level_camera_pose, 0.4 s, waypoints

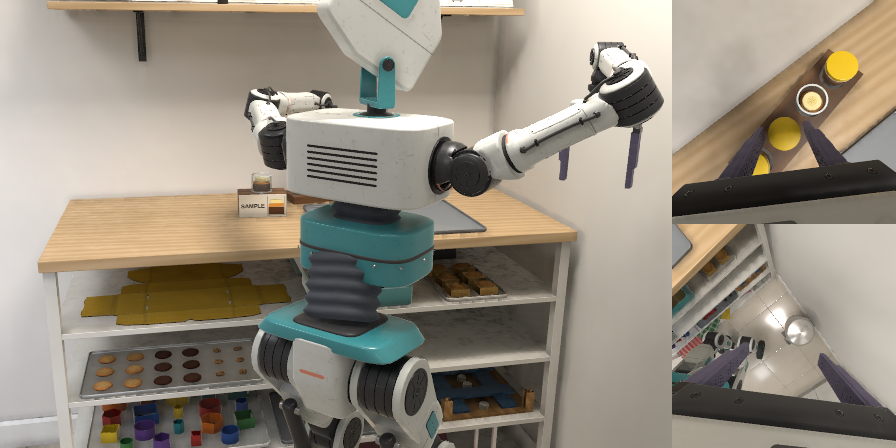R 570 326 1556, 0 100 0, 84 0 -55, 128. L -22 480 2309, 10 94 32, 95 0 -30, 71. Base. Camera 560, 0 27 96, 100 -1 0
R642582639500600500584500445128 L495620827510594532595500470071 B500500500

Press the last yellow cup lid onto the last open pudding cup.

L499615820511593534595500470071
